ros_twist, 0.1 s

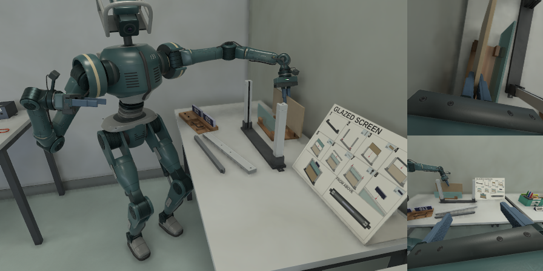R 302 -291 336, 60 79 -14, 79 -55 25, 110. L 509 586 160, 28 -20 -94, -58 -81 0, 8. Base. Camera 1193 -617 608, -67 60 -43, 68 73 -5

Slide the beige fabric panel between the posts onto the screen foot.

right_twist: {linear: {x: 0.000, y: 0.000, z: 0.000}, angular: {x: 0.00, y: 0.00, z: 0.00}}
right_gripper: {position: 0.110}
left_twist: {linear: {x: 0.003, y: -0.062, z: 0.169}, angular: {x: 0.00, y: 0.00, z: 0.00}}
left_gripper: {position: 0.000}
cmd_vel: {linear: {x: 0.000, y: 0.000}, angular: {z: 0.00}}
